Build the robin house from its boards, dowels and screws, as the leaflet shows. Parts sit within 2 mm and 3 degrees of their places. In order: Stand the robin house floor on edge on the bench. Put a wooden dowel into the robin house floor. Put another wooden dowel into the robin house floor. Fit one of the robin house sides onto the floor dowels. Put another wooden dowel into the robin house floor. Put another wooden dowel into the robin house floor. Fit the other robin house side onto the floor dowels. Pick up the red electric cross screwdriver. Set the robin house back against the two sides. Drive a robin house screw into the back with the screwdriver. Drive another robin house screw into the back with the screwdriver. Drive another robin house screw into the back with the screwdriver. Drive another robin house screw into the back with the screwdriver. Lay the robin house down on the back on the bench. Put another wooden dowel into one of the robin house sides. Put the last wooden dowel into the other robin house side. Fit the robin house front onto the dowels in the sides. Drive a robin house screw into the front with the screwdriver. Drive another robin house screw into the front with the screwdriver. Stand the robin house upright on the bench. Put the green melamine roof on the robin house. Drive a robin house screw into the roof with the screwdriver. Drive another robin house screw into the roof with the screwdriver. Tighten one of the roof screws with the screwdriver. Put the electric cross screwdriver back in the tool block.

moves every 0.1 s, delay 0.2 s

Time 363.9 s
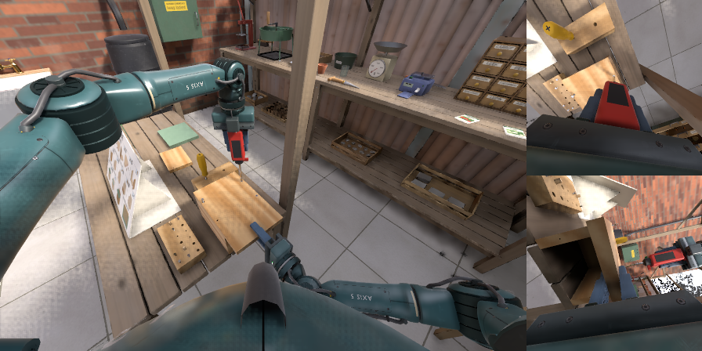C544 R488624325436499577501400500018e592598268 L478588373500600500600500502042e432531312 E500544

L499500500
L500494500
L500485500
L499475498
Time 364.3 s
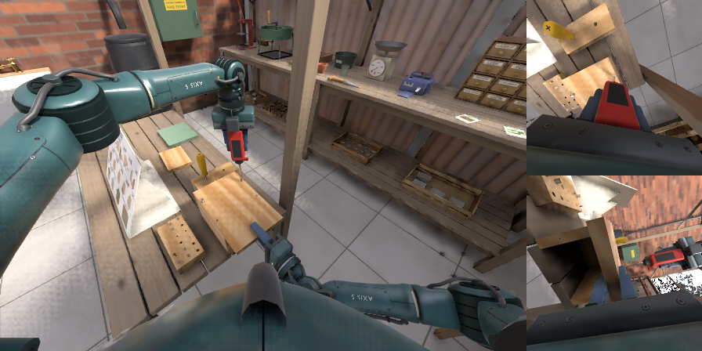C544 R488624325436499577501400500018e592598268 L477588372500600500600500502042e432530311 E500544

L492474487
L483477475
L475484466
L473492461
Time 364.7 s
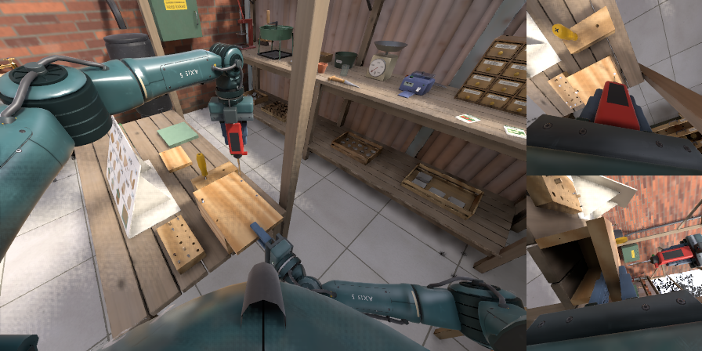C544 R488624325435499576501400500018e592598268 L476580370500600500600500502042e429526310 E500544

L472502459
L472509458
L471513458499501500500
L470516457e460502475
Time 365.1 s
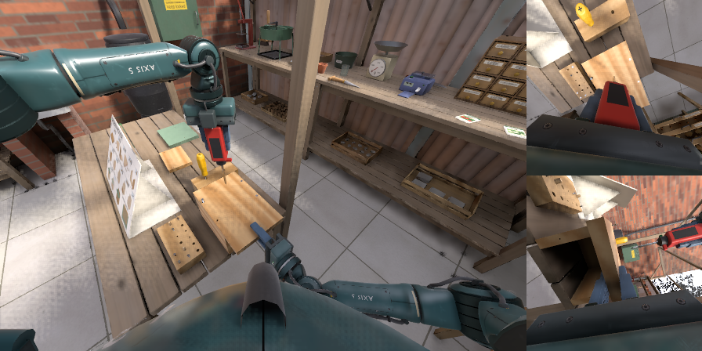C544 R488624325435499576501400500018e592598268 L465576355500600501600500502042e409522304 E500544

L471518458
L472519459
L475523462499500500500
L476528464
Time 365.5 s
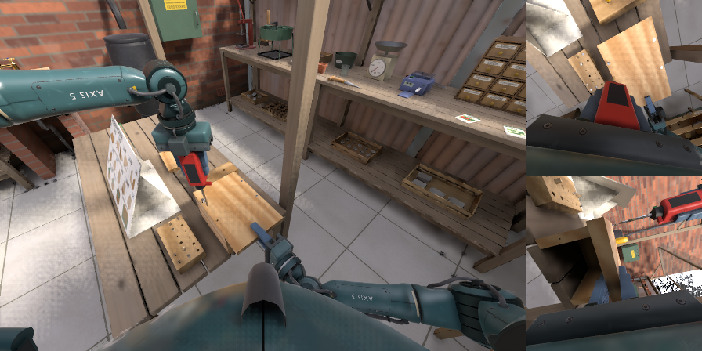C544 R488624325435499576501400500018e592598268 L453583338500600501600500501042e391524293 E500544

L479531468
L482531474
L488528482
L493523488
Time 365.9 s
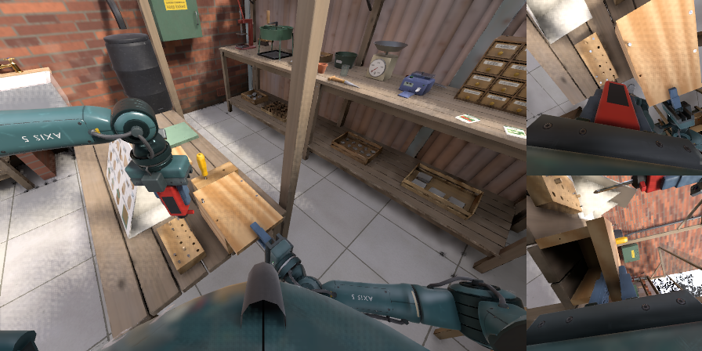C544 R488624325436499576501400500018e593598268 L443595323500600501600500501042e379530282 E500544

L497516494
L498510497
L499503500500501500500
hold
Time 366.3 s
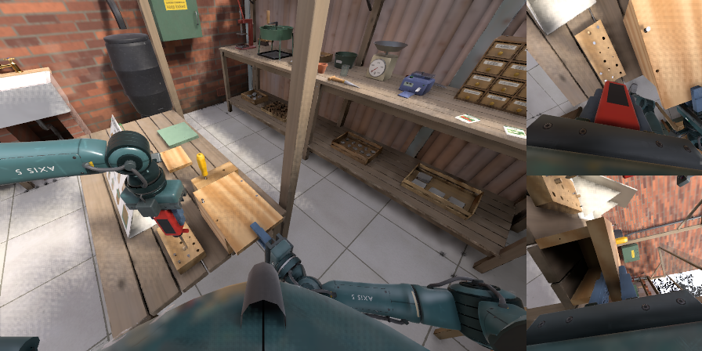C544 R488624325436499576501400500018e592598268 L439605317500600500600500501042e376534278 E500544

hold
hold
hold
L500500498
L500501496
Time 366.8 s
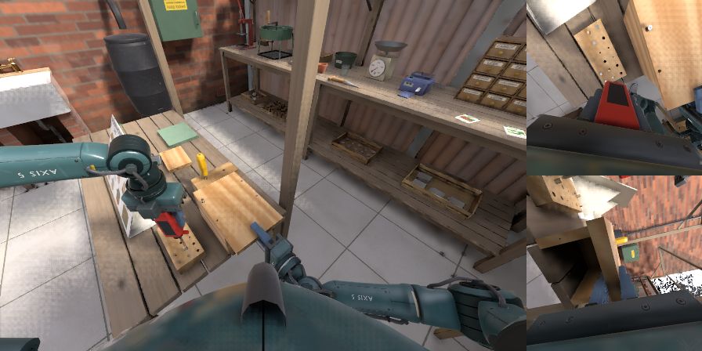C544 R488624325436499576501400500018e592598268 L439606317500600500600500500042e376535278 E500544

L500503494
L501504494
L501504496
L500502498
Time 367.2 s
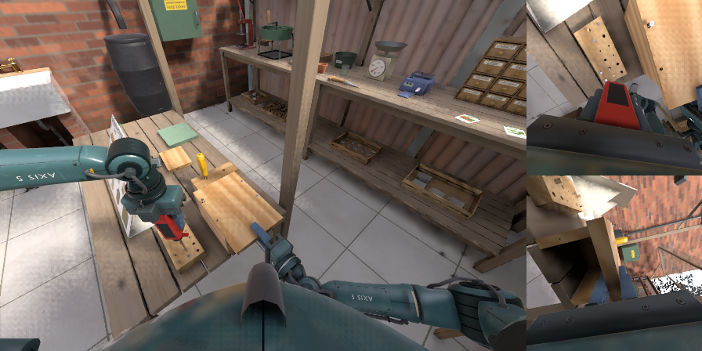C544 R488624325436499576501400500018e592598268 L439607316500600500600500500042e376535278 E500544

hold
hold
hold
L500501500
L500503499
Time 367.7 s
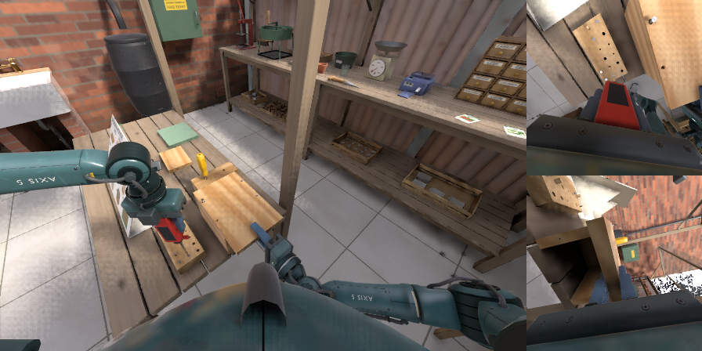C544 R488624325436499576501400500018e592598268 L439608315500600500600500500042e375536277 E500544

L500504499
L500505499
L500505500
L500504500
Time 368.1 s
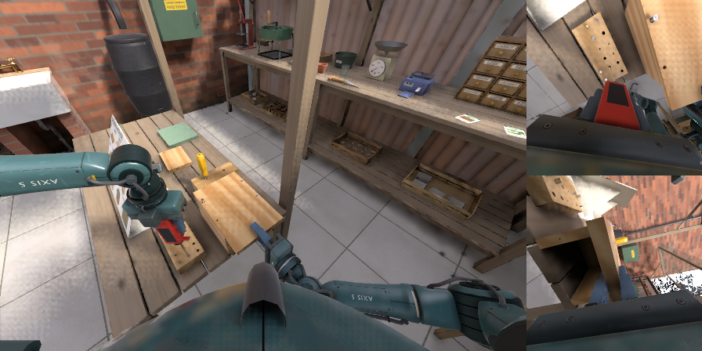C544 R488624325436499576501400500018e592598268 L439610315500600500600500500042e375536278 E500544

hold
L500501500
hold
hold
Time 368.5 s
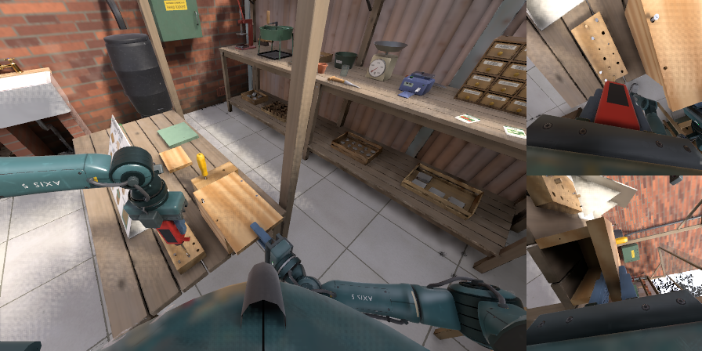C544 R488624325436499576501400500018e592598268 L439611315500600500600500500042e375537278 E500544

hold
hold
hold
L500499500
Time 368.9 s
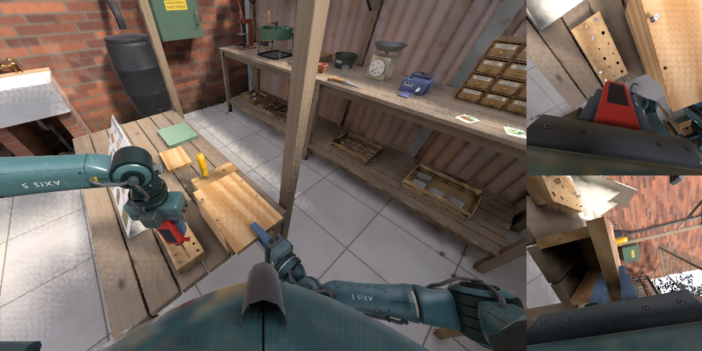C544 R488624325436499576501400500018e592598268 L439611315500600500600500500042e376537278 E500544

L500498500
L500496500
L500494500
L500492500
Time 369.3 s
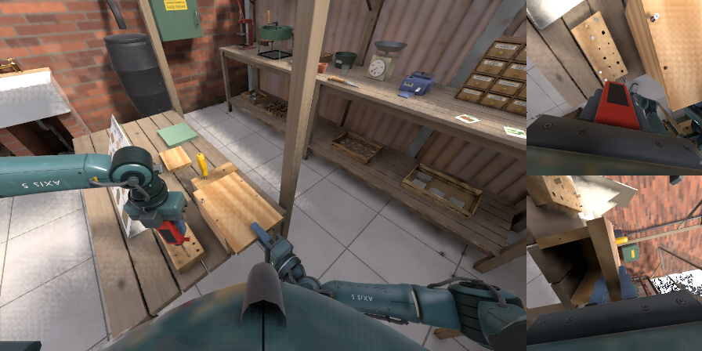C544 R488624325436499576501400500018e592598268 L439611315500600500600500500042e376537278 E500544

L500491500
L500489500
L500487500
L500486501
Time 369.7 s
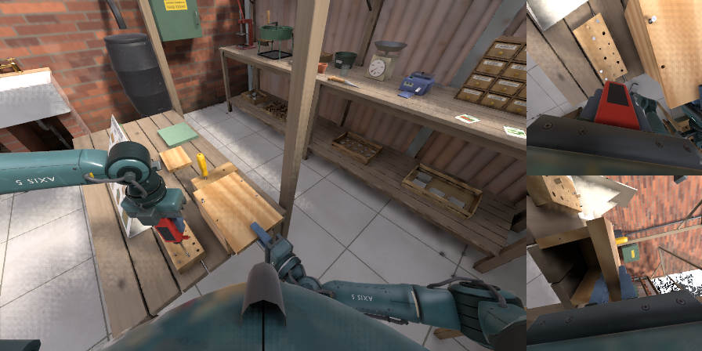C544 R488624325436499576501400500018e592598268 L439608315500600500600500500042e375536277 E500544

L500486500
L500484500
L500483500
L500484500
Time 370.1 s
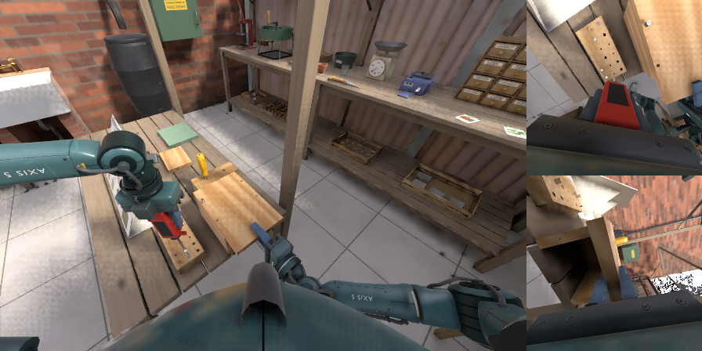C544 R488624325436499576501400500018e592598268 L439602315500600500600500500042e375534277 E500544

L502484502
L514473511498501498500
L527461521497502497500
L533460525498502498500e526479529
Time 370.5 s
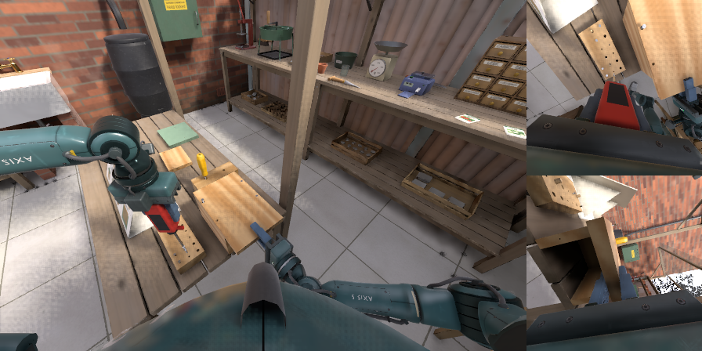C544 R488624325436499576501400500018e593598268 L440595315500600500600500500042e375532276 E500544

L532464525499501499500e529478528
L530469523500500501500
L528472522502499501500
L523481518502498502500
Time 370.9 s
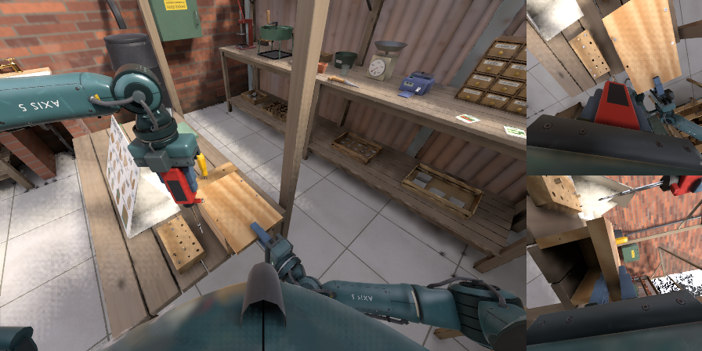C544 R488624325436499576501400500018e592598268 L453579325503600497600497498042e385524287 E500544

L516490514502498501500
L509497508502499501500
L503501504
L501502501
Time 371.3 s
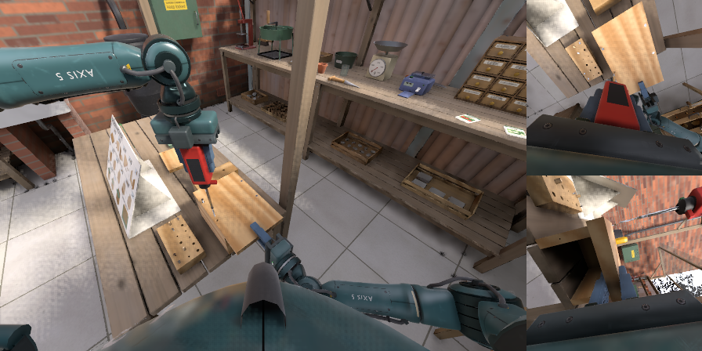C544 R488624325436499576501400500018e592598268 L462572332501600499600499500042e395520295 E500544

hold
hold
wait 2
L499501499
L499503497
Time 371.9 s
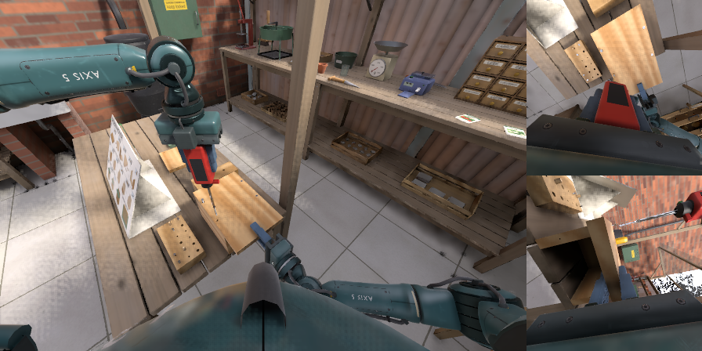C544 R488624325436499576501400500018e592598268 L462573333500600500600500500042e396520296 E500544

L500505496
L500506496
L500505497
L500503498
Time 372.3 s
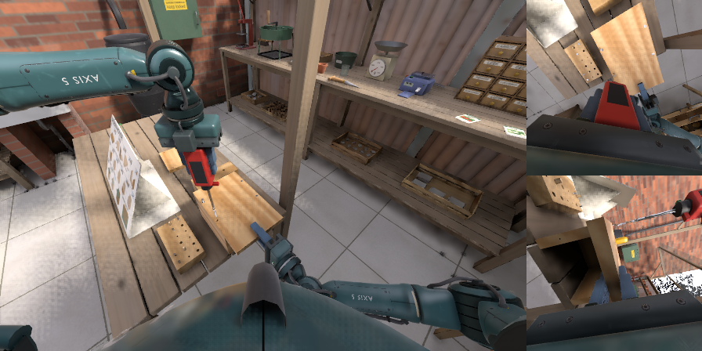C544 R488624325436499576501400500018e592598268 L462574332500600500600500500042e395520296 E500544

L500501499
hold
hold
hold
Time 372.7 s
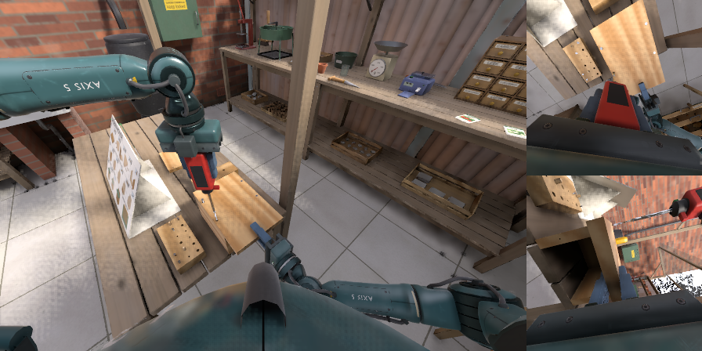C544 R488624325436499576501400500018e592598268 L462576331500600500600500500042e395521295 E500544

L500502500
L500505499
L500507499
L500508500
L500508500
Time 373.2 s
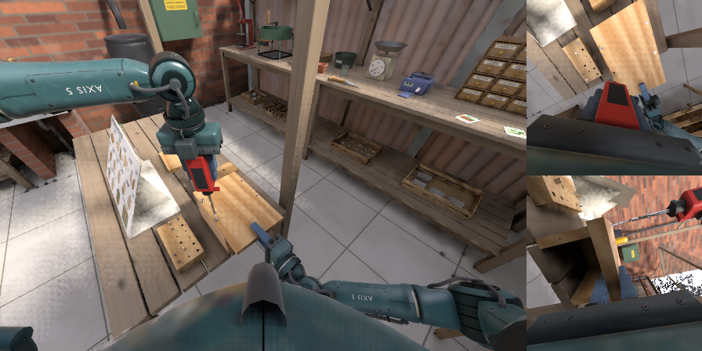C544 R488624325436499576501400500018e592598268 L462578331500600500600500500042e395522296 E500544

L500509500
L500508499
L500507499
L500506500
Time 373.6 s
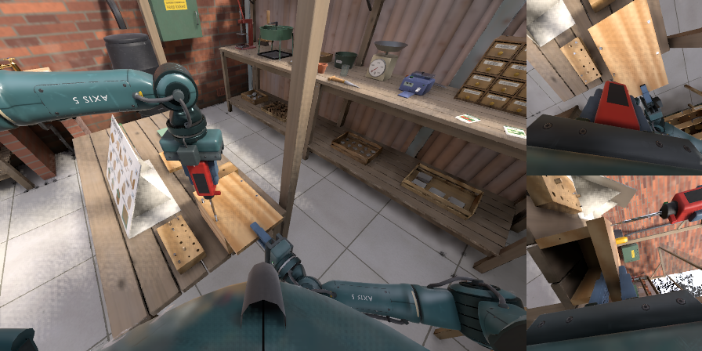C544 R488624325436499576501400500018e592598268 L462582331500600500600500500042e395523296 E500544

L500505500
hold
hold
L499505499
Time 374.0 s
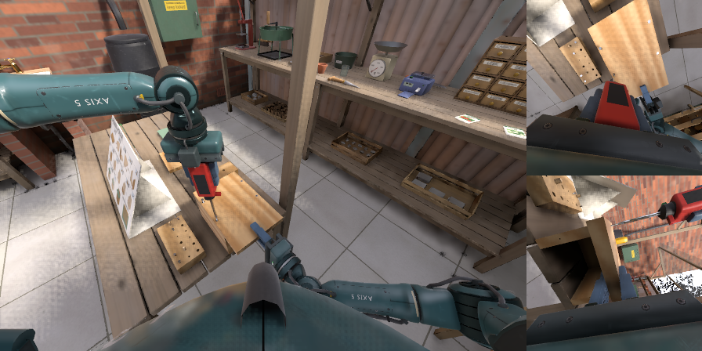C544 R488624325436499576501400500018e592598268 L462583331500600500600500500042e395524296 E500544

L499510499
L499515499
L499516499
hold
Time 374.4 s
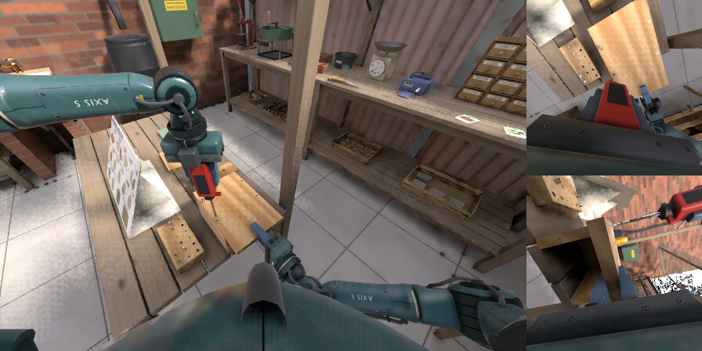C544 R488624325436499576501400500018e592598268 L462583331501600501600499500042e395524296 E500544

hold
L499516499
hold
hold
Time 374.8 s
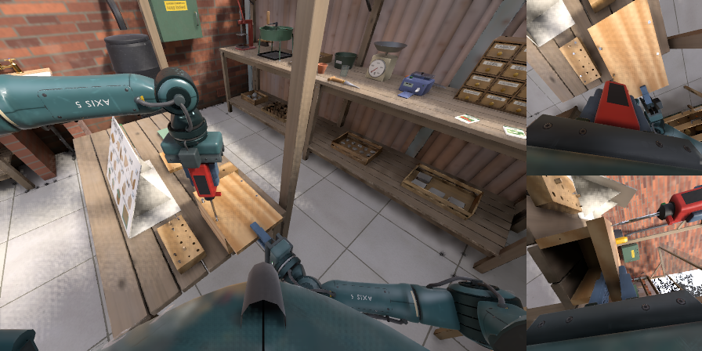C544 R488624325436499577501400500018e592598268 L462583331500600501600500501042e395525297 E500544

hold
L499515499
L499515499
L499515499
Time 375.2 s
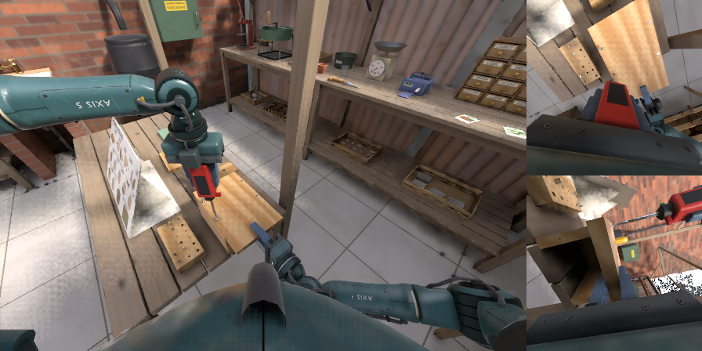C544 R488624325436499577501400500018e592598268 L462583331500600501600500501042e395525297 E500544

L499515499
L499516499
hold
hold
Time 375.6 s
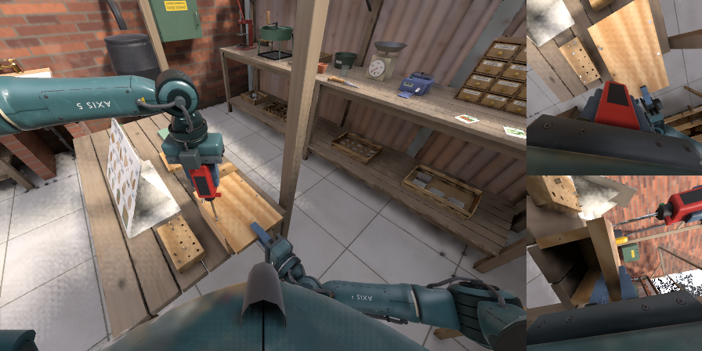C544 R488624325436499577501400500018e592598268 L462584331500600501600500501042e395525297 E500544

hold
L499515499
L499515499
L499516499
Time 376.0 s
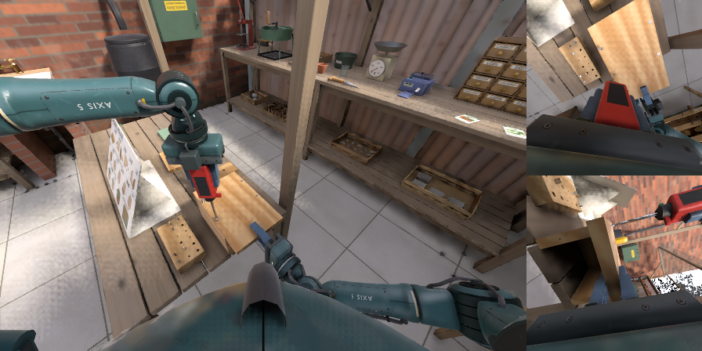C544 R488624325436499577501400500018e592598268 L462584331500600501600500501042e395525297 E500544

hold
hold
hold
L499516499
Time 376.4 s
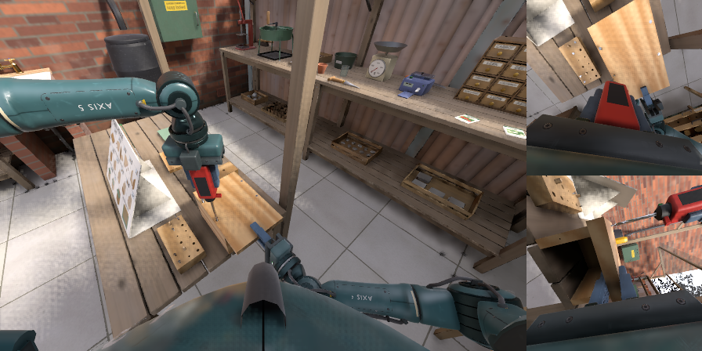C544 R488624325436499577501400500018e592598268 L462585331500600501600500501042e395525297 E500544

hold
hold
hold
L499516499
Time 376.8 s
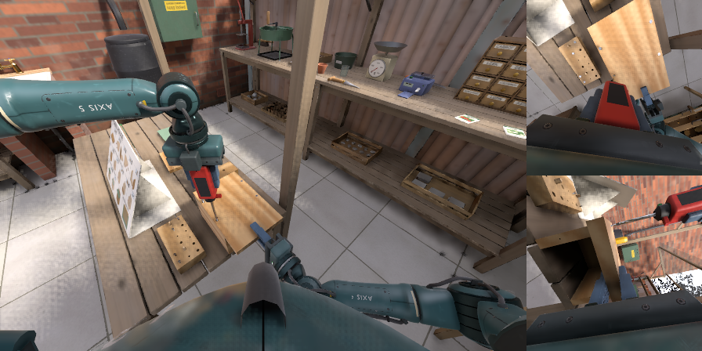C544 R488624325436499577501400500018e592598268 L462585331500600501600500501042e395525297 E500544

hold
hold
L499516499
hold
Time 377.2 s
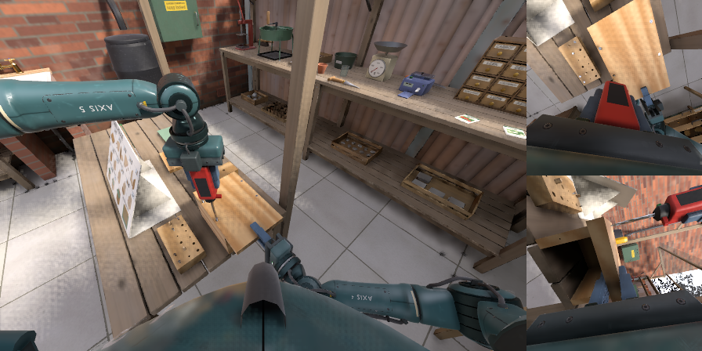C544 R488624325436499577501400500018e592598268 L462585331500600501600500501042e395526297 E500544

hold
L499516499
hold
hold
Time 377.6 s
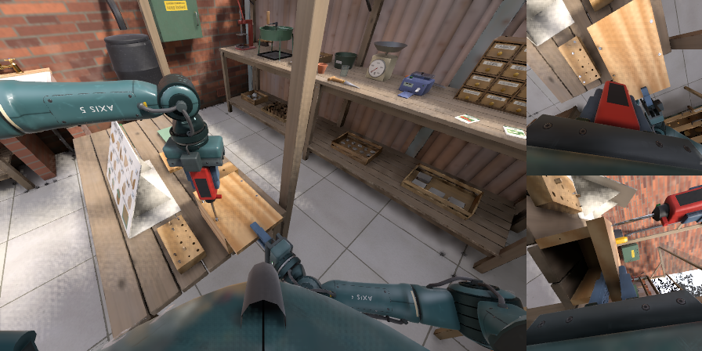C544 R488624325436499577501400500018e592598268 L462586331500600501600500501042e395526297 E500544

L499516499
hold
hold
L499516499
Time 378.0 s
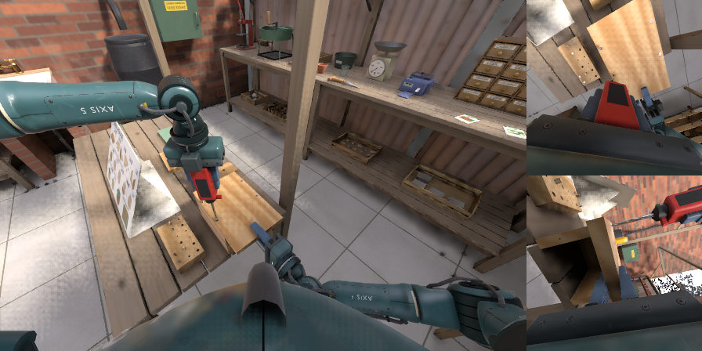C544 R488624325436499577501400500018e592598268 L462586331500600501600500501042e395526297 E500544

hold
hold
hold
L499516499
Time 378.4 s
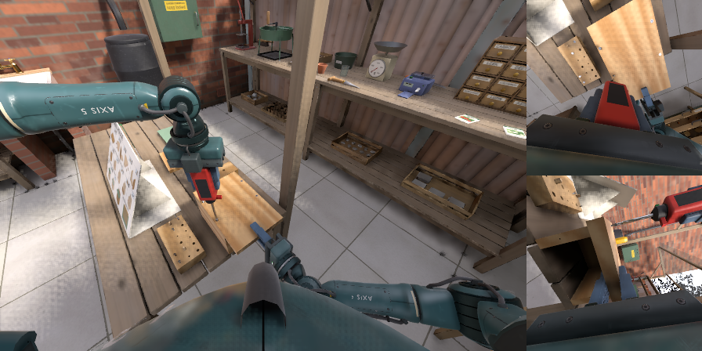C544 R488624325436499577501400500018e592598268 L462586331500600501600500502042e395526297 E500544

hold
hold
L499516499
hold
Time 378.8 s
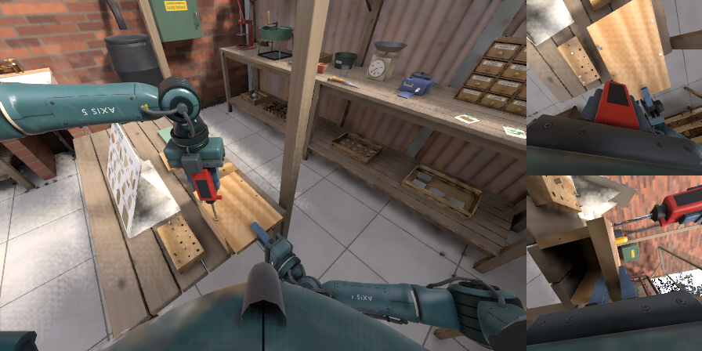C544 R488624325436499577501400500018e592598268 L462587332500600501600500502042e395526297 E500544

hold
L499516499
hold
hold
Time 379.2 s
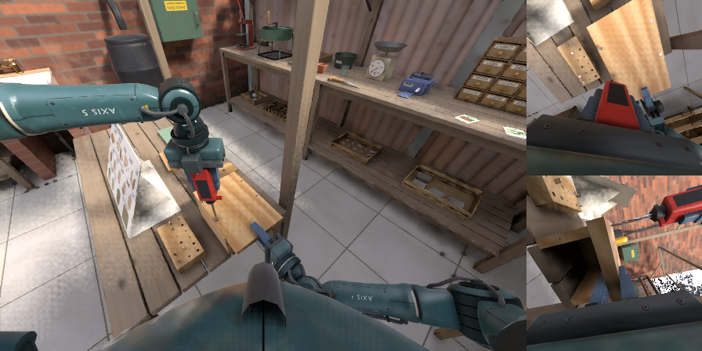C544 R488624325436499577501400500018e592598268 L462587331500600501600500502042e395526297 E500544

L499516499
hold
hold
L499516499
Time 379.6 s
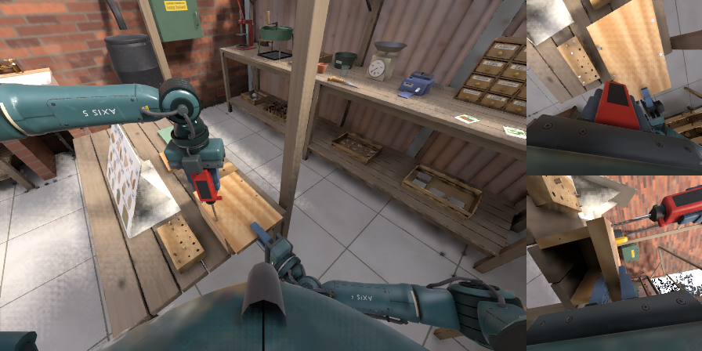C544 R488624325436499577501400500018e592598268 L462587332500600501600500502042e395526297 E500544

hold
hold
L499516499
hold
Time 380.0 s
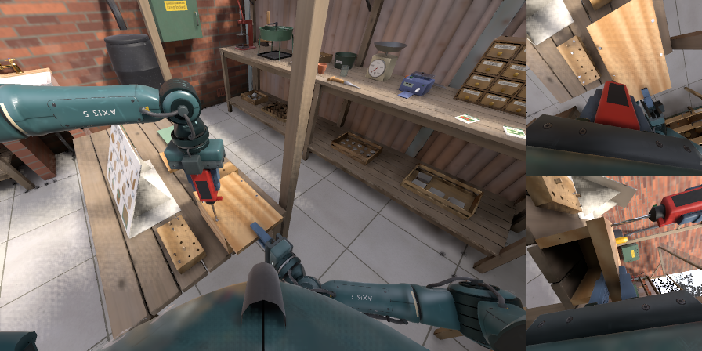C544 R488624325436499577501400500018e592598268 L462587332500600501600500502042e395527297 E500544

hold
hold
L499516499
hold
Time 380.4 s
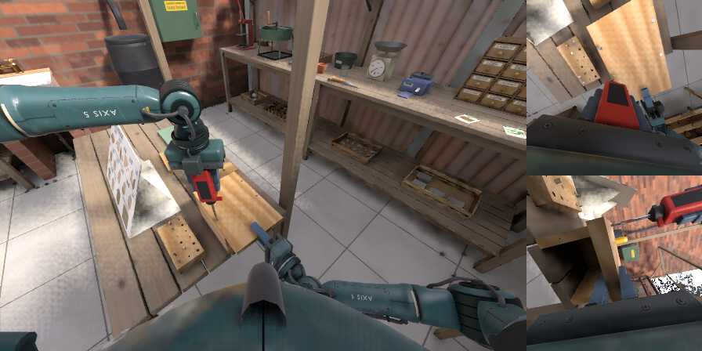C544 R488624325436499577501400500018e592598268 L462588332500600501600500502042e395527297 E500544

L499516499
hold
L499516499
hold
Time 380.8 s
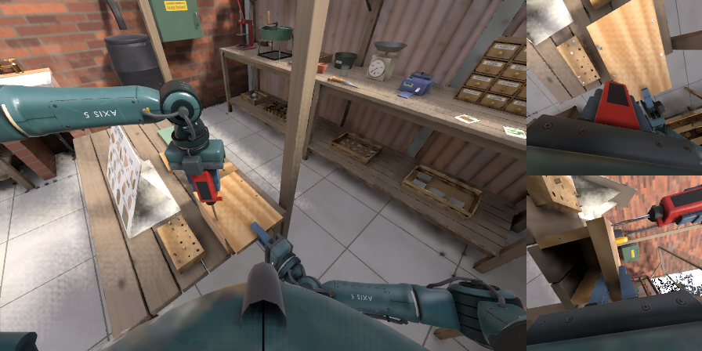C544 R488624325436499577501400500018e592598268 L462588332500600501600500502042e395527297 E500544

L499516499
hold
L499517499
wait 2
L500509499500501500500
L500501500500500500500
L500496500
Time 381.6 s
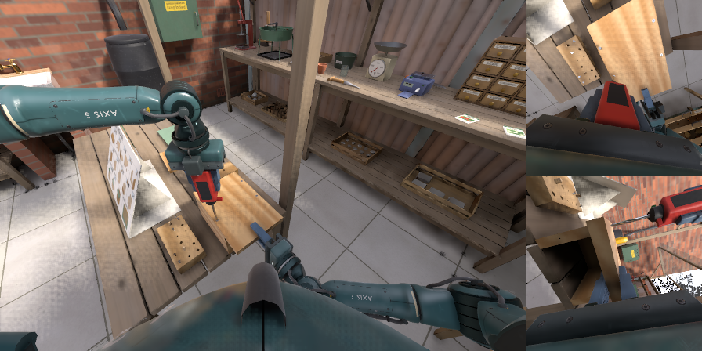C544 R488624325436499577501400500018e592598268 L462588332500600501600500503042e395527297 E500544

L500491500
L500482500
L498477502
L490479515
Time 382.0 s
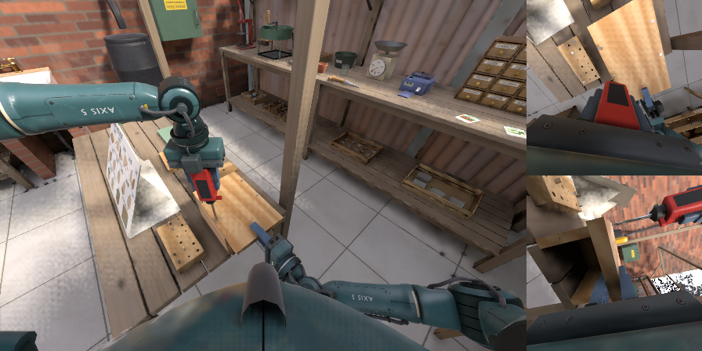C544 R488624325436499577501400500018e593598267 L462586331500600500600500502042e395526296 E500544

L480484528501502501500
L474489536
L474495536
L478501530499501500500
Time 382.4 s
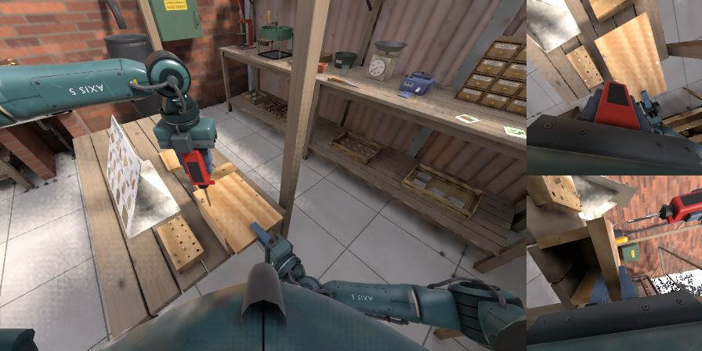C544 R488624325436499577501400500018e592598268 L457578339500600501600500501042e394524295 E500544

L484504522
L491506512500500500500e501501501
L496505506e500500500
L498503502e500499500
